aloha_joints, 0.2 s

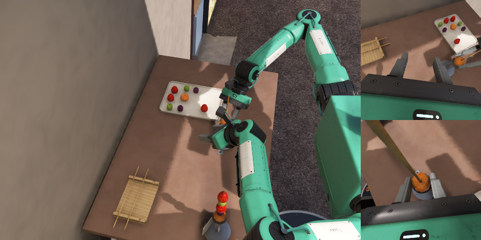R joints -14 94 9 135 -82 45 -14, 443 -289 136, 36 53 -77, 83 -56 0, 38. L joints 115 19 -101 118 -117 49 69, 521 -122 260, 51 -57 -65, -74 -67 0, 53. Torso joints 601. Base. Camera 608 678 1228, 1 -66 -75, -100 -2 0
[2.004, 0.329, -1.759, 2.055, -2.046, 0.859, 1.212, 0.48, -0.241, 1.649, 0.157, 2.360, -1.423, 0.779, -0.245, 0.35, 0.601, 0.000, 0.000, 0.000]

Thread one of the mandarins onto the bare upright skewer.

[2.007, 0.328, -1.758, 2.052, -2.039, 0.859, 1.208, 0.48, -0.263, 1.669, 0.133, 2.356, -1.441, 0.737, -0.250, 0.32, 0.599, 0.000, 0.000, 0.000]
